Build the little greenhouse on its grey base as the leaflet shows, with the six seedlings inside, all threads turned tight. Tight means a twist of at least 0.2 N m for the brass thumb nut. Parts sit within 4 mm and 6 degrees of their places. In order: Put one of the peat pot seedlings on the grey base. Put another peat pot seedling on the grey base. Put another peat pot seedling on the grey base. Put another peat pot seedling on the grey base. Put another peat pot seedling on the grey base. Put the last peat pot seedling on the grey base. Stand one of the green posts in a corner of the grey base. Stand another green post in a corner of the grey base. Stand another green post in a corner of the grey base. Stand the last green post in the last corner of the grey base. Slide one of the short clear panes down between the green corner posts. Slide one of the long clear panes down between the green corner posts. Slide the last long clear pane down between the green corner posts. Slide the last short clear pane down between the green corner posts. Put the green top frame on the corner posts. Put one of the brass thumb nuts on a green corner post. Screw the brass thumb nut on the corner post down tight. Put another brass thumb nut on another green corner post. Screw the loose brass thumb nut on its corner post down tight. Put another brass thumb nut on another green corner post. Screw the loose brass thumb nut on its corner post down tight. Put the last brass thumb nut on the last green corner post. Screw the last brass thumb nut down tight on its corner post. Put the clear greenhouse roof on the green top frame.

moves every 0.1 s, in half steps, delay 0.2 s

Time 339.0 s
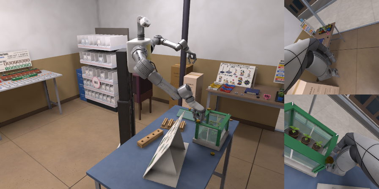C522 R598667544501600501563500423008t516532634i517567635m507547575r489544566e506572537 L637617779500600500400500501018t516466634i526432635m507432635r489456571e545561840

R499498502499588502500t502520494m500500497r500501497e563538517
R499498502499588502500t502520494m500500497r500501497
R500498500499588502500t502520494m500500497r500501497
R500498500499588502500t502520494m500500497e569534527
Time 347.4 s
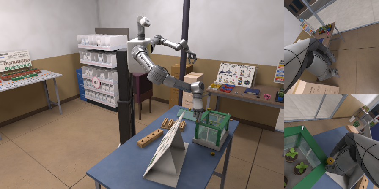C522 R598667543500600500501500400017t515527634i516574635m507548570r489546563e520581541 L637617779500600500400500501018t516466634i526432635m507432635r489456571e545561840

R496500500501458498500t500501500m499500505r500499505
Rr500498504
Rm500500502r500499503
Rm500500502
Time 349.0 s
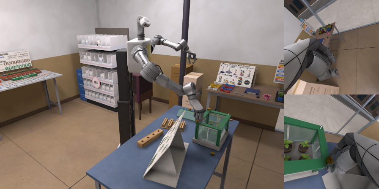C522 R597668543500600501523501403009t515532634i517566635m507547578r489544569e515579539 L637617779500600500400500501018t516466634i526432635m507432635r489456571e545561840

R500498500500580500500t502521493i503482493m500500497r500500497
R499498502499582502500t502521494i503482494m500500497r500500497e559530526
R497498501499576502500t502521494m500500497r500501497
R497498501499548502500t502521494m500500497r500501497
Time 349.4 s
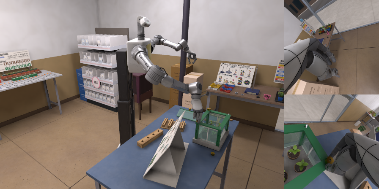C522 R597668543501600501474501403008t516532634i517566635m507547575r489544566e525585543 L637617779500600500400500501018t516466634i526432635m507432635r489456571e545561840

Rt502521493m500500497r500501497
R498498499t502521493m500500497r500501497
R498498499t502520493i503481493m500500497
Rt501516495i502486495
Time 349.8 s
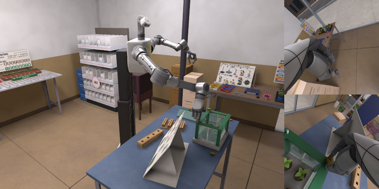C522 R597668544501600501448501415008t516532634i517567635m507547571r489545562e529587545 L637617779500600500400500501018t516466634i526432635m507432635r489456571e545561840

Rt500505499i500495499m500500501r500500501
Rt500499500i500501500
R498494499500498500500r500499501
R498492499500492500500t500499500i500501500m500500501
R498494499500470500500
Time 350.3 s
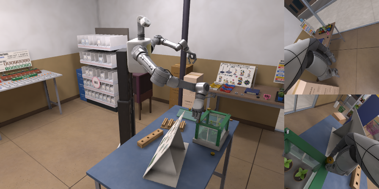C522 R597667544500600500449501414011t515530634i517569636m507547570r489545562e529587545 L637617779500600500400500501018t516466634i526432635m507432635r489456571e545561840

R497498501500446500500t500498500i500503500
R496498500500434500500t499496500i500505500m500500502r500500503e465474481
R497498501501428498500m500500505r500499506
R497498501501428498500r500499506
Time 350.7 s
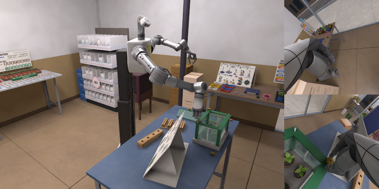C522 R597667543499600500480500402015t515528634i517571636m507547571r489544562e524584542 L637617779500600500400500501018t516466634i526432635m507432635r489456571e545561840

R497498501501434498500t500501500r500499506
R497500501501458498500t500501500m500500502
Rm500500502r500500503
Rm500500502
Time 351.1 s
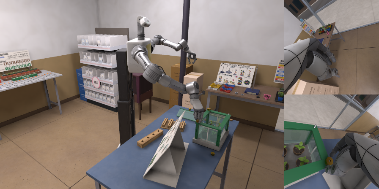C522 R597667544499600500524500403017t515527634i517574636m507547576r489543570e515579539 L637617779500600500400500501018t516466634i526432635m507432635r489456571e545561840

Rm500500502
Rt500503500i499498500m500500503
R496500500500496500500t501506500i500494500
R496502500500494500500
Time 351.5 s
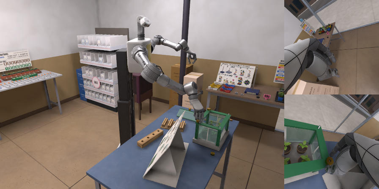C522 R597667544500600500525500403017t515527634i517574636m507547578r489543571e514579539 L637617779500600500400500501018t516466634i526432635m507432635r489456571e545561840

Rt501505500i500494500
Rt500499500i500494500
R498500499501504498500t501507498i501492498r500500499
R498500499501510498500t501515495i502486495m500500497r500500497
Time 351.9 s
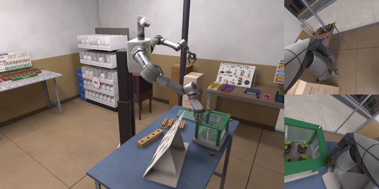C522 R597667544500600500528500404010t515532635i516569636m507547580r489543571e514579539 L637617779500600500400500501018t516466634i526432635m507432635r489456571e545561840

R499500502500532500500t502523493i503481493e529512509
R499500502500554500500t502522493i503482493m500500496r500500497
R500498500499566502500t502522493i503481493m500500497r500500497
R500498500499568502500t502521493m500500497r500500497
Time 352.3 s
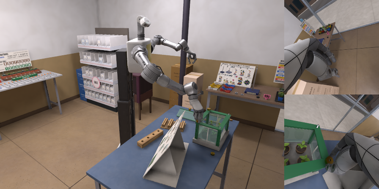C522 R597667544501600501511501401008t516532634i517567635m507547577r489543569e518581540 L637617779500600500400500501018t516466634i526432635m507432635r489456571e545561840

R500498500499568502500t502522493m500500497r500500497e553526523
R497498501499564502500t502521493m500500497r500501497
R497498501499542502500t502521493m500500497r500501497
Rt502521493m500500497r500501497
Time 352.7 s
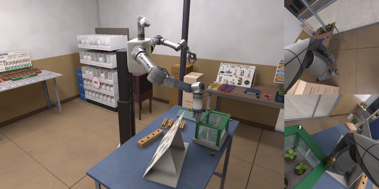C522 R597667544501600501462501407008t516532634i517566635m507547574r489543565e527586544 L637617779500600500400500501018t516466634i526432635m507432635r489456571e545561840

Rt502521493m500500497
Rt502521493m500500497r500501498
Rt501516496i502486496r500501499
Rt501505499i501495499m500500501r500500501
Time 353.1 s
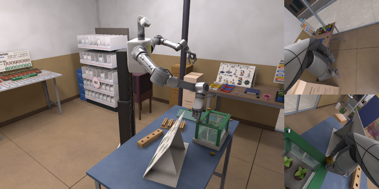C522 R597667544500600500451500413008t516532634i517567635m507547570r489545561e529587545 L637617779500600500400500501018t516466634i526432635m507432635r489456571e545561840

Rt500499500i500501500
R498496499500498500500r500499501
R498496499501492498500t500499500m500500501
R498496499501468498500i500500499
R498498499500444500500t500498500i500502500
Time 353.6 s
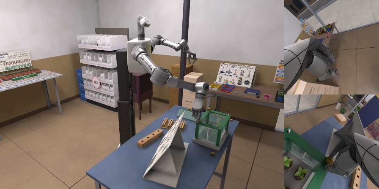C522 R597667544500600500453501412012t515530634i517569636m507547570r489545562e528587545 L637617779500600500400500501018t516466634i526432635m507432635r489456571e545561840

R498498499498426499500t499496500i499506500m500500502r500499503e461468480
R497498501499414497500t499496499m500498504r500499506
R496496500501410498500i500503500m500498504r500499506
R496498500501410498500t500501500m499498504r500500506
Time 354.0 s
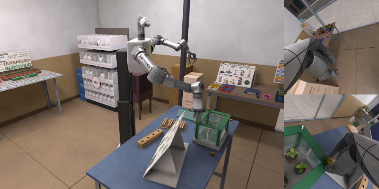C522 R598667544500600500495500400016t515527634i516572635m508547572r489544564e520581541 L637617779500600500400500501018t516466634i526432635m507432635r489456571e545561840

R498498499501408498500t500501500m499500502
R498498499501410498500m500500502
R496498500502412496500m500501502r500500501e451460490
R496498500502420496500
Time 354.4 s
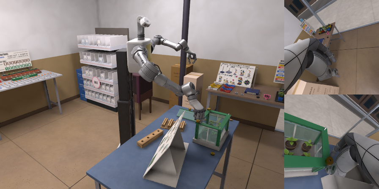C522 R598667544499600499559500419017t515527634i516574635m507545576r489543570e507573537 L637617779500600500400500501018t516466634i526432635m507432635r489456571e545561840

R496496498501450498500m500501502
R498498499503482499500m500501502
hold
Rm500501502
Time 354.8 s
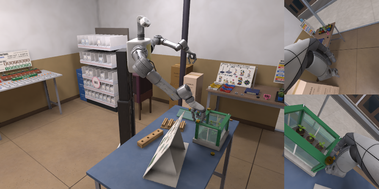C522 R597667543500600499589500454017t515527634i516574635m507546578r489543571e502568536 L637617779500600500400500501018t516466634i526432635m507432635r489456571e546561840

hold
hold
hold
R497498501
hold
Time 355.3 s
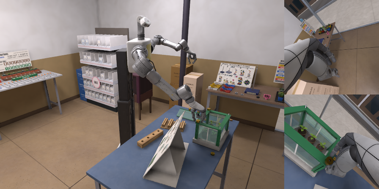C522 R597667544500600501589500454017t515527634i516574635m507547580r489543571e502568536 L637617779500600500400500501018t516466634i526432635m507432635r489456571e545561840

hold
R497500501t501502500i500496500
R497502501500498500500t501504500i500495500
R499502502i500495500
Rt500503501i500495500
R497500501500504500500t500503501i500495500
R497498501500510500500t501504500i500499500
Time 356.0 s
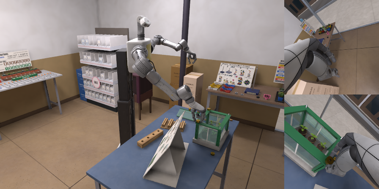C522 R597667544500600501589500455011t515530634i517569636m507547580r489543571e502569536 L637617779500600500400500501018t516466634i526432635m507432635r489456571e545561840

R497498501500532500500t500504499i500495499
R497500501500556500500t501511496i502488496m500500497r500500498
R497500501500574500500t501518494i503480493r500500497e539530507
R499498502500582500500t502520493i504479492m500500496r500500497
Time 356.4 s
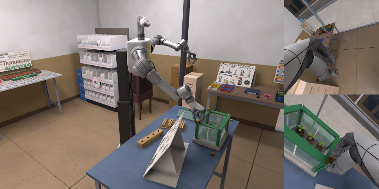C522 R597667544500600501576500435009t515532634i516568636m507547580r489543571e504572537 L637617779500600500400500501018t516466634i526432635m507432635r489456571e545561840

R499498502499586502500t501520494m500500497r500500497
R499498502499588502500t501520494i503480493m500500497r500500497
R499498502498588504500t501520494m500500497r500500497e568538522
R499498502498588504500t502520494m500500497r500501497
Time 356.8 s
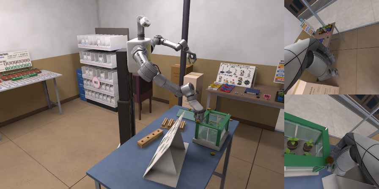C522 R597668544501600502523501403008t516532634i518566635m507547575r489543567e514579539 L637617779500600500400500501018t516466634i526432635m507432635r489456571e546561840

R500498500498588504500t502520493m500500497r500501497
R499496502499584502500t502520493i503481493m500500497r500501497e562530528
R499498502499552502500t502520493m500500497r500501497
R500498500499518502500t502520494m500500497
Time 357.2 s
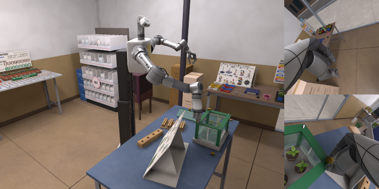C522 R597668544501600501460501408009t516532634i517566635m507547572r489544563e527586544 L637617779500600500400500501018t516466634i526432635m507432635r489456571e545561840

Rt502520494m500501497r500501498
Rt502520494r500502499
R497498501t501515496i502485495r500501500
Rt501505499i501495499m500500501r500500501
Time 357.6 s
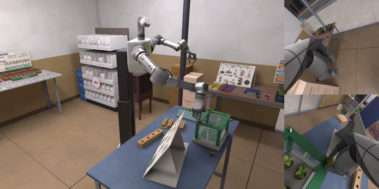C522 R597668544500600500453501412009t515532634i517566635m507548568r489546560e529587545 L637617779500600500400500501018t516466634i526432635m507432635r489456571e545561840

Rt500499500i500501500m500499501r500499501
R497494501500498500500
R497492501500492500500i500501500
R497494501500470500500t500499500
R497498501500446500500t500497500i500502500
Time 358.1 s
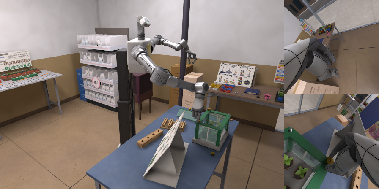C522 R598667544500600500458500409012t515530634i516569636m508547569r489546561e528586545 L637617779500600500400500501018t516466634i526432635m507432635r489456571e545561840

R496498498501430498500t499495500i499506500m500500502r500499503
R496498498501424498500t500497500i500506499m500500505r500499506
R496498500499420497500t500499500i500504500m499500504r500499506e449468480
R497498501499426497500t500501500i500501500m499500508r500499506
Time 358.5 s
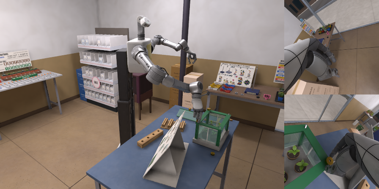C522 R597667544500600500502500400018t515526634i516574636m508547571r489545564e519582541 L637617779500600500400500501018t516466634i526432635m507432635r489456571e545561840

R497498501501454498500r500499504
Ri500499500m500500502r500499503
R498498499501496498500m500500502r500500502
Rm500500502
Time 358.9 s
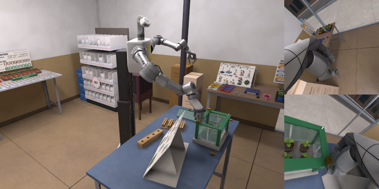C522 R597667544500600500536500407018t515527634i516575636m507547578r489543570e513577538 L637617779500600500400500501018t516466634i526432635m507432635r489456571e545561840

hold
Rt500501500i500498500
R498502499500498500500t501505500i500494500
R499506497500496500500
Rt501504500i500494500
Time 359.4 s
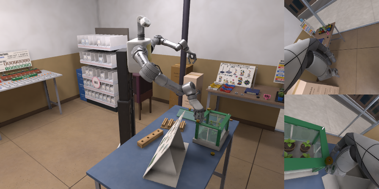C522 R597667544500600500538500407015t515528634i517573636m507547580r489544571e512577538 L637617779500600500400500501018t516466634i526432635m507432635r489456571e545561840

Rt500499500i500494500
R497498501500504500500i501494500
R497500501500512500500t501507499i501493498r500500499
R499500502500532500500t502516496i502488495m500500497r500500497
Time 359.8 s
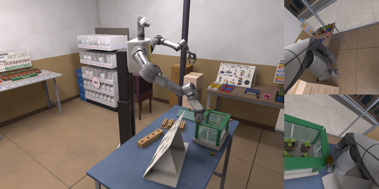C522 R597667544500600500539500408011t515530634i516568636m507547580r489544571e512578538 L637617779500600500400500501018t516466634i526432635m507432635r489456571e545561840

R499500502500554500500t503523493i503483493e543522513
R499498502500570500500t502521493m500500496r500500497
R500498500500580500500t502521493i503481493m500500497r500500497
R500498500499582502500t502520494m500500497r500500497
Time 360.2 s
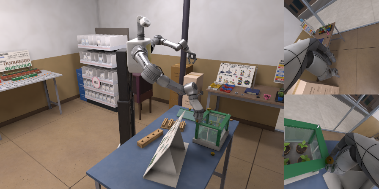C522 R597668544501600501502501400008t516532634i518566635m507547577r489544568e519582541 L637617779500600500400500501018t516466634i526432635m507432635r489456571e545561840

R499498502499576502500t502520494m500500497r500500497e554530526
R499498502499548502500t502520494m500500497r500501497
Rt502521494m500500497r500501497
Rt502521494m500500497r500501497
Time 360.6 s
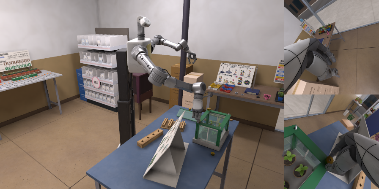C522 R597668544501600500455501411008t516532634i518566635m507547574r489544565e528588545 L637617779500600500400500501018t516466634i526432635m507432635r489456571e545561840

Rt502521494m500500497r500501497
Rt502516495i501486495r500501499
R498498499t500505499i500495499m500500501r500500501
Rt500499500i501500500m500500502
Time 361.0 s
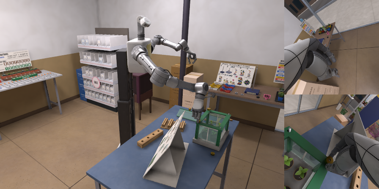C522 R597668544500600500453500412008t516532634i518566635m507547570r489545561e529588545 L637617779500600500400500501018t516466634i526432635m507432635r489456571e545561840

R498494499500498500500i501501500
R500492500500492500500t500499500
R500494500500470500500i500501500
R498498499500446500500t500498500i500502500
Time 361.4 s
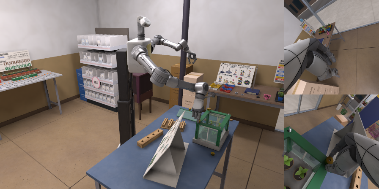C522 R598667544500600500454500411012t515530634i518568636m507547571r489545562e528587545 L637617779500600500400500501018t516466634i526432635m507432635r489456571e545561840

R496498500501432498500t500496500i500504500
R496498500501424498500t500496499e455466479
R496500500501422498500t500498500m500500502r500499502
R497498501501428498500i499502500m500500505r500499505
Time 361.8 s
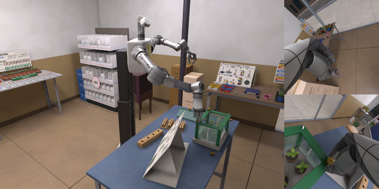C522 R598667544500600500501500400017t515527634i518572636m507547571r489545562e520582541 L637617779500600500400500501018t516466634i526432635m507432635r489456571e545561840

R497498501501454498500t500501500m500500506r500499506
Rm500500506r500499506
Ri499500500m500500502
Rm500500502
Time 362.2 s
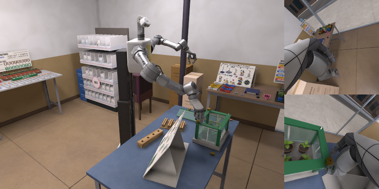C522 R598667544500600500535500406017t515527634i517574636m507547577r489544569e513578539 L637617779500600500400500501018t516466634i526432635m507432635r489456571e545561840

Rt500501500i499498500m500500502r500500501
R496502500t501504500i500495500r500500501
R494504499i500494500
R496504498i500494500
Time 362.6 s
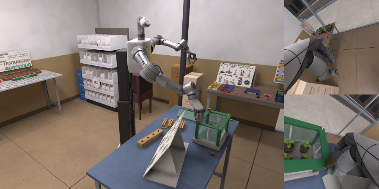C522 R598667544500600500535500406015t515528634i516573636m507547580r489543571e513578538 L637617779500600500400500501018t516466634i526432635m507432635r489456571e545561840

Rt500503501i500494500
R497500501500504500500t500499500i500496500
R497498501500510500500t500507498i501492497m500500499r500500499
R499500502500532500500t501515496i502486495m500500497r500500497
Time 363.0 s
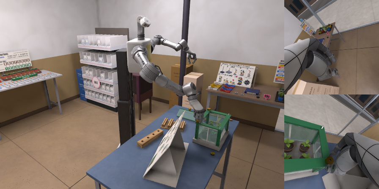C522 R597668544500600500534500406011t515530635i516568636m507547580r489543571e513578539 L637617779500600500400500501018t516466634i526432635m507432635r489456571e545561840

R499500502500556500500t502521494i503481493m500500496e546524515
R499498502500570500500t502521494i503483494r500500497
R500498500499578502500t502521493i503481493m500500497r500500497
R499498502499582502500t502521493m500500497r500500497
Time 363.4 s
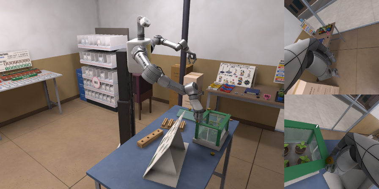C522 R597668544501600501505501400009t515531634i517566635m507547577r489543569e520582541 L637617779500600500400500501018t516466634i526432635m507432635r489456571e545561840

R499498502499578502500t502520493m500500497r500500497e556528527
R497498501499548502500t501520494m500500497r500501497
R497498501499518502500t501520494m500500497r500501497
Rt501520494m500500497r500501497
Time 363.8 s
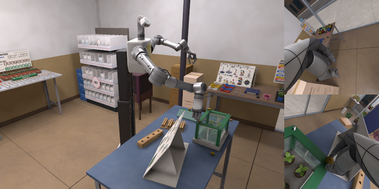C522 R597668544501600500451501413009t515531634i517566635m507547574r489543565e529588545 L637617779500600500400500501018t516466634i526432635m507432635r489456571e545561840

R498498499t502520494m500500497
Rt502520494m500500497r500501498
Rt502520494m500501497
Rt502520494r500502499
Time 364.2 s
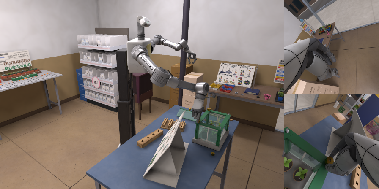C522 R597668544500600500448500414009t515531634i517566635m507547570r489544562e529588546 L637617779500600500400500501018t516466634i526432635m507432635r489456571e545561840

R499498497t502520494
Rt502520494
Rt502521494
Rt502521494
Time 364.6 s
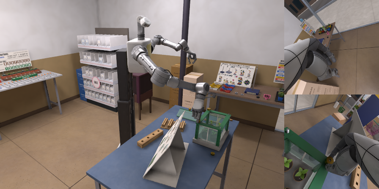C522 R597668544500600500448500414009t515531634i517566635m507548568r489546560e529588546 L637617779500600500400500501018t516466634i526432635m507432635r489456571e545561840

Rt502521494
Rt501511497i502490497
Rt500500499i500499500
R498496499500498500500t500499500i500501500
R499494502500496500500
R501492503501482498500t500499500i500501500
R499494502501456498500
R497498501500434500500t500496500i500504500
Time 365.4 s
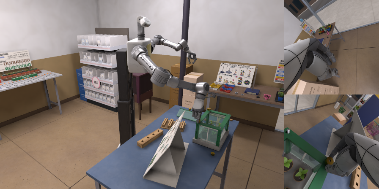C522 R598667544500600500451500413013t515529634i517568636m507548568r489547560e528587545 L637617779500600500400500501018t516466634i526432635m507432635r489456571e545561840

R496498500500418500500i500504499
R496500500501410498500t500499500e445460476
R497500501501408498500i500503500m500499504r500499503
R497498501501406498500m500499506r500497507
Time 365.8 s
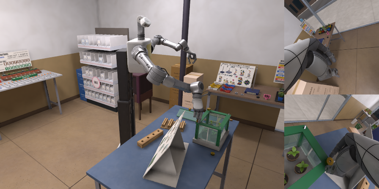C522 R598667544500600500501500400018t515526634i517571635m507548568r489547560e518581540 L637617779500600500400500501018t516466634i526432635m507432635r489456571e545561840

R497498501501406498500m500500506r500497507
R496498500502410496500m499500507r500498507
R496498498502414496500m499500503
R496498498502436496500m500500502r500500503e473470495
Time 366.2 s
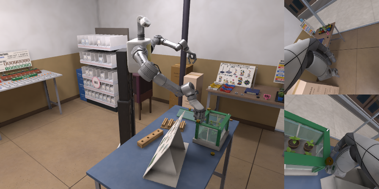C522 R598667544499600499565500424018t515527634i517574635m507547574r489544567e506573537 L637617779500600500400500501018t516466634i526432635m507432635r489456571e545561840

R496498500503468499500m500500502
R498498499503492499500r500500501
Rm500500502
Rm500500502
